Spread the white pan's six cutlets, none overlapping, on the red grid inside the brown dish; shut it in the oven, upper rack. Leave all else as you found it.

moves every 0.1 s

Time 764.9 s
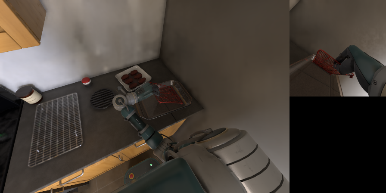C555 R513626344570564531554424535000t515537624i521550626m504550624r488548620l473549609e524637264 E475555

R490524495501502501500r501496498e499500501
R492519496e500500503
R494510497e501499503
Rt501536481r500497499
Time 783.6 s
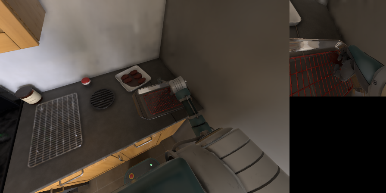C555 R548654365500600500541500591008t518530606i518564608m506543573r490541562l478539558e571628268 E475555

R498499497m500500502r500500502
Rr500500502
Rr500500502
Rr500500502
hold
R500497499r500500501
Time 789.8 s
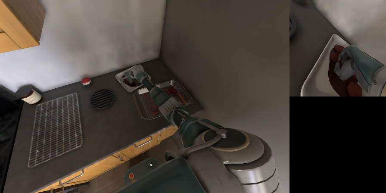C555 R466660396496600505441494580000t518539604i519559605m507543571r490540563l479539557e531616307 E475555

R500503497i500498500m500500497l500500498
R500498497m500500497r500501497l500500498
R501493497t500502500i500497501m500500497l500500498
R501487497i500497500m500500497r500501497l500501498
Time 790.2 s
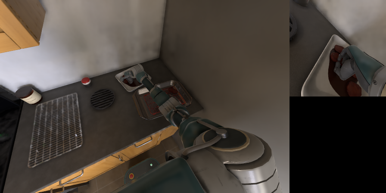C555 R466659395497600504441495580000t518541604i519559606m507543567r490541559l479539553e531616307 E475555

R501480497t500503499i501496499m500500497l500501498
R501472494r500501498
R503468491500503500500t500503499i501496499m500501498l500501499
R505469486499507500500r500501499l500501499
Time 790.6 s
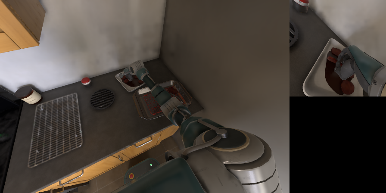C555 R467649393497600504442495581000t518542604i519557606m507544564r490542557l478541551e534615307 E475555

R505474484499510499500m500501499r500501499
R503481485499509499500t500503499i500496498l500501500
R502488489499507500500
Rt500504499
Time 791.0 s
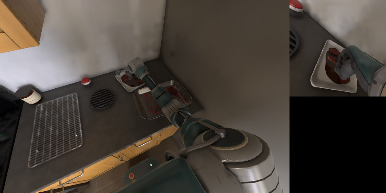C555 R469641388498600503452496588000t518542604i519557607m507545563r490543556l478542551e535617305 E475555

hold
hold
hold
Ri501495498
hold
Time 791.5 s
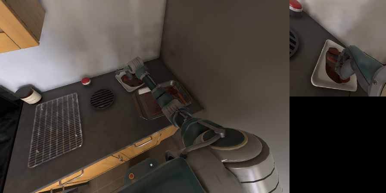C555 R469641388498600503453496588000t518542605i519557607m507545563r490543556l478542551e535617305 E475555

R502498498500501499500
R509496495500505499500t501504498
R521493492500510500500
R537490487500517500500
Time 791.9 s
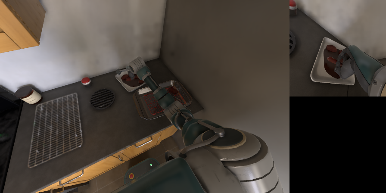C555 R475640386498600503461497592000t518542605i519556607m507545563r490543556l478542551e537618304 E475555

R548486484499522500500
R552485483499525500500e525507487
R553486483499525499500
R554489483499524499500
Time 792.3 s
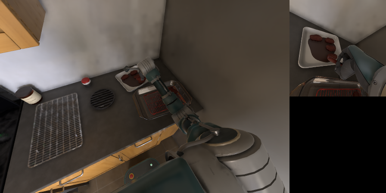C555 R496634380499600502494498600000t518542605i519556607m507545563r490543556l478542551e547622298 E475555

R555492482499523499500
R555497482499522499500
R555500482499521499500
R555501482499520500500
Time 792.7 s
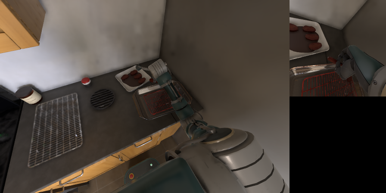C555 R519633373500600502524499597000t518542605i519556607m507545563r490543556l478542551e556625291 E475555

R552505483499518500500
R543517485499513499500
R530529487499508499500
R514534487
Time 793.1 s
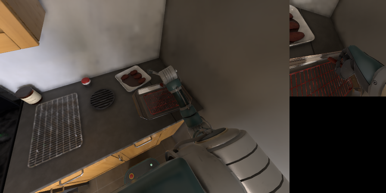C555 R534642368500600500540500591000t518542605i519556607m507545563r490543556l478542551e564627281 E475555

R500532485
R492526480
R490520478e502506480
R491514481t500498500i500500499m500499504r500498502l500499501e503504485
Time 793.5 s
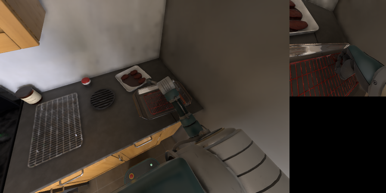C555 R532652361500600500540500591000t518542605i519556607m507545563r490543556l478542551e565630271 E475555

R495510487t500490503i499505500m500500507r500498506l501499504
R496504493t500487502i499508500m500499510r500498509l501498505
R498501496t500489502i499507501m500498505
Rt500495500m500499504r500500504
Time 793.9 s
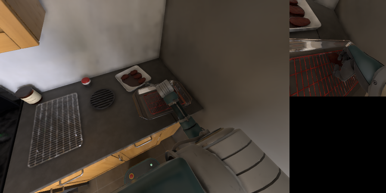C555 R531654358500600500540500591009t518529607i518564608m507543572r490540565l479540556e565631269 E475555

R499499497t500499499m500501502r500500502l500500502
R499499498
Rl500500502
hold
Rl500500501
R500496499
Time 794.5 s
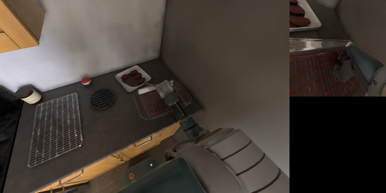C555 R531654358500600500540500591010t518530606i518565608m507544574r490540566l478540559e565631268 E475555

R500488499
R496481503l501499501
R485478511
R472479520
